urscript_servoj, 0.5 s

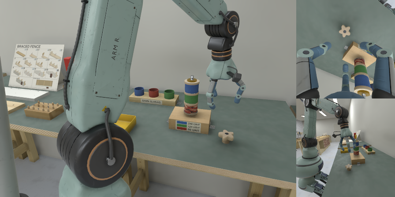R joints 31 5 108 6 50 -124, 381 -230 163, 11 -8 -99, 1 100 -8, 82, tips 0 -49 146, 42 25 146, -42 24 146. Torso joints 167. Base. Camera -312 -226 458, 86 33 -40, 34 -94 -5
servoj([0.5424, 0.0880, 1.8808, 0.1077, 0.8707, -2.1585])
rq_move(109)
set_thumb([0.000, -0.049, 0.146])
set_index([0.042, 0.025, 0.146])
set_middle([-0.042, 0.024, 0.146])
set_torso([0.167])
set_base([0.000, 0.000, 0.0000])

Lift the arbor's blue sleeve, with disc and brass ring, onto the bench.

servoj([0.3552, 0.1122, 1.6016, 0.0634, 1.2084, -1.9347])
rq_move(108)
set_thumb([0.000, -0.049, 0.147])
set_index([0.043, 0.025, 0.146])
